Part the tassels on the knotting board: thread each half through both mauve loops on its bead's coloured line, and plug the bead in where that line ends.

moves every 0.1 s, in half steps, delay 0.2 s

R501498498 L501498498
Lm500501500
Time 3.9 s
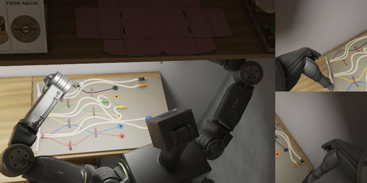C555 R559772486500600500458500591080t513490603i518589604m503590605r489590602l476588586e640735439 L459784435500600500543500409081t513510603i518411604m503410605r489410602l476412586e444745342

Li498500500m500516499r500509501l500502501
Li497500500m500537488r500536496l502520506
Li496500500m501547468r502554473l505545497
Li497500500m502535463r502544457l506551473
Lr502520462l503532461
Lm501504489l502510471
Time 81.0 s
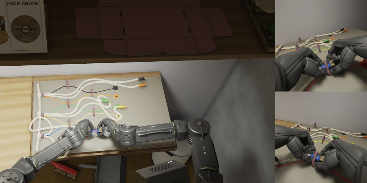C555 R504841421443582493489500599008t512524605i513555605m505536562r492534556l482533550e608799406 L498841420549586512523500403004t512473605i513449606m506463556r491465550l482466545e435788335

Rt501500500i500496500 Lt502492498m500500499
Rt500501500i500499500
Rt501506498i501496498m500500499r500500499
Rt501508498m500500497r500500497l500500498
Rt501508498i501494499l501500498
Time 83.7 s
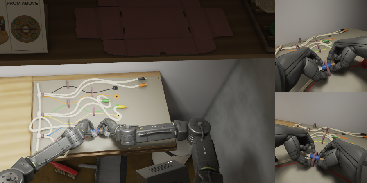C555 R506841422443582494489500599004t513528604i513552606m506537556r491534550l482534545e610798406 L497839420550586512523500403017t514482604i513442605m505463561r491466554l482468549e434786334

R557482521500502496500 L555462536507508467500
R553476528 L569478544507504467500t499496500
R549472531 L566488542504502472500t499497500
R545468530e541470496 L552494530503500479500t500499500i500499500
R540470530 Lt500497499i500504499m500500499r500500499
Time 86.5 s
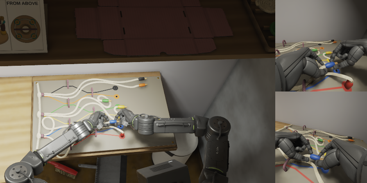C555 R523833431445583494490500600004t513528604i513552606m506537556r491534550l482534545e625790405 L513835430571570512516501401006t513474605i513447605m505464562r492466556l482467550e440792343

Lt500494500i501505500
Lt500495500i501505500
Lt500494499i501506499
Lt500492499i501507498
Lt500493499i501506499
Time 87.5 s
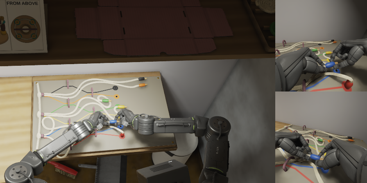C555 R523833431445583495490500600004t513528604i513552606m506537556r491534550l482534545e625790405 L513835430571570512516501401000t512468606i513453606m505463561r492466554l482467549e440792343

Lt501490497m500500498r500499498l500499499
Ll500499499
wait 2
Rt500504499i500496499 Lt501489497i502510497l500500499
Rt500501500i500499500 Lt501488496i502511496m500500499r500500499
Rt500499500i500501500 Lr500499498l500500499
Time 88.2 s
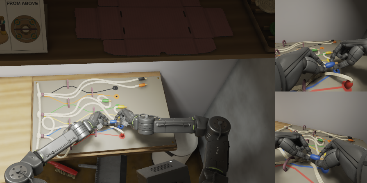C555 R523833431445583495490500600004t512528604i513552606m506537556r491534550l482534545e625790405 L513835430571570512516501401000t512468606i513453606m506463557r492466551l482466546e440792343

Rt500498500i500502500 Lm500499498l500499499
Rt500498500i500502500
R501498498t501497500i500503500
Rt501496500i500504500m500500502r500500502l500500501 Ll501500499
Rm500500504r500499502
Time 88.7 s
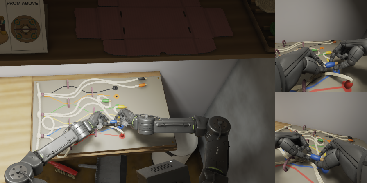C555 R523833431445583494490500600008t512525605i513555606m506537556r491534550l482534545e625790405 L513835430571570512516501401000t513468606i514453606m506462555r492465549l482465545e440792343

Rt500498500i500501500m500500504r500499503l500500501 Lr500500499
Rm500500504l500500501
Rm500500502r500500502l500500501
Rm500500502r500500502l500500501
R508490498l500500501
R521476500l500500501
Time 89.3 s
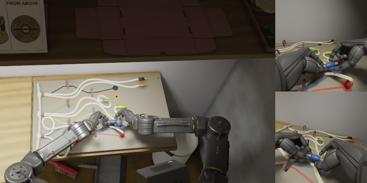C555 R523833431445583495490500600012t513522605i513558606m506536562r492533554l482534547e625790405 L513835430571570512516501401000t513468606i514453606m506462555r492465549l482466544e440792343

R545468505499498502500l500500501
R575472510499494502500l501499502
R599482515501492503500l500500501e594478461 L504498498503504506500
R614490519501492503500l500500501e601474452 L510496499509512517500
R619498522500492504500l500499501 L513494501516520525500e506474517
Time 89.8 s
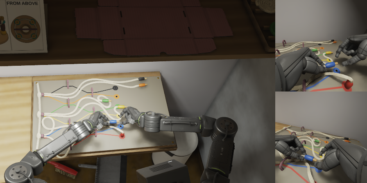C555 R533829433445583493488500599012t513522605i513557606m506536562r492533555l482534549e636787401 L513835430570570512516501401000t513468606i514453606m506462555r492465549l482466544e440792343

R619504526l501499500 L516492500519524532500
R617508530499496502500l501499500 L516492500522526533500
R616514532 L516492500521526535500
R615516533500498500500l500500501 L516490500521526535500
R613518532 L517492498521526535500
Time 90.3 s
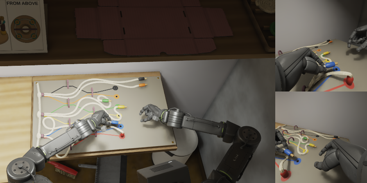C555 R557830439443582491484500599012t513522605i513557606m506536562r492533555l482533550e654783390 L516834430556582511499515401000t513468606i514453606m506462555r492465549l482466544e442788346

R605516530 L517492498522526533500
R589514526 L517494498522526533500
R563508520 L517492498521526532500
R535504511 L515492497520526534500
L515492497520526534500
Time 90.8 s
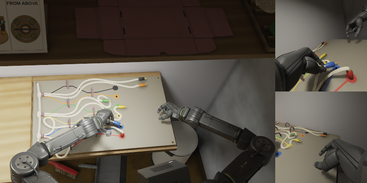C555 R578833445443582490483500599012t513522605i513557606m506536562r492533555l482533550e664782380 L519833431536592516473527407000t513468606i514453606m506462555r492465549l482466544e444784350

L515492497521526535500
L515494497522526533500
L515494497522526533500
L515494497522526533500e520472521
L515494497521526535500e520472521
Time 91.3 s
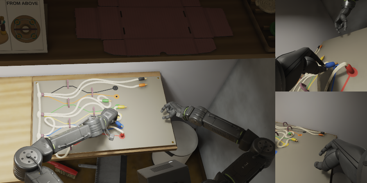C555 R579834446443582490483500599012t513522605i513557606m506536562r492533555l482533550e664782379 L522832431517595525450530419000t513468606i514453606m506462555r492465549l482466544e447779353

L515494497521526535500e518470517
L515496497520526534500
L515496497521526532500
L516494496521526532500
L515494495522526533500
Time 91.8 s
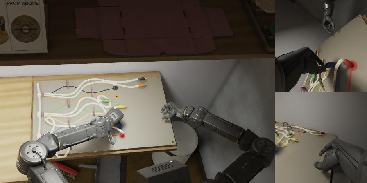C555 R579834446443582490483500599012t513522605i513557606m506536562r492533555l482533550e664782379 L524831431501593536431527432000t513468606i514453606m506462555r492465549l482466544e450774357

L515496495521526535500
L514496496521526535500
L514496496521526535500
L515496497522526533500
L514496496522526533500
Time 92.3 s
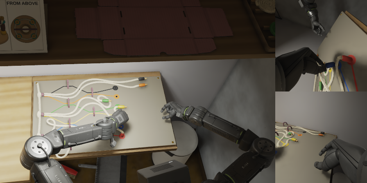C555 R579834446443582490483500599012t513522605i513557606m506536562r492533555l482533550e664782379 L527830432487585551415517450000t513468606i514453606m506462555r492465549l482466544e454770360

L514496496522526533500
L514496496520526534500
L511496497516520528500
L506498497511512518500
hold
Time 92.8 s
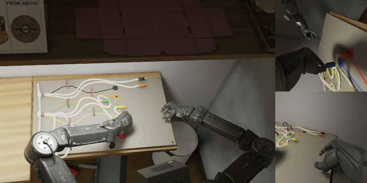C555 R579834446443582490483500599012t513522605i513557606m506536562r492533555l482533550e664782379 L529829432479573565405501468000t513468606i514453606m506462555r492465549l482466544e458766362

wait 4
R498498496
L498498496
hold
hold
L497500498
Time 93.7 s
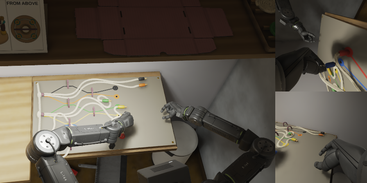C555 R579834446443582490484500599012t513522605i513557606m506536562r492533555l482533550e664782379 L530829432478570567405499470000t513468606i514453606m506462555r492465549l482466544e458766362

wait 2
L498506496
L499512495503500499500
L499516495504500498500
L499516495e497516501
L500516496e499514502
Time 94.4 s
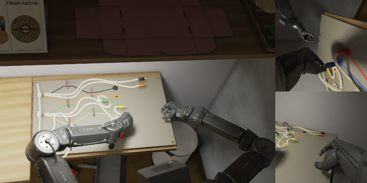C555 R579834446443582490483500599012t513522605i513557606m506536562r492533555l482533550e664782379 L529831432478570568405499470000t513468606i514453606m506462555r492465549l482466544e458768362

L499514497
L499514497
L499516497
L499518497
L498520499t501487496i502513496m500500499
